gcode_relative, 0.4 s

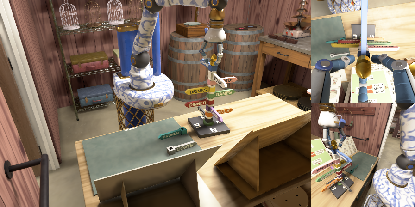R 459 222 370, 0 0 -100, 61 79 0, 41, tips 0 -28 146, 24 14 147, -25 14 146. Base. Camera 1335 -412 731, -82 32 -48, 38 92 -4

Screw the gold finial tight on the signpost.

G91 G1 X-0.3 Y-0.1 Z-0.3 A0.1 B-0.1 C47.2 S40.8
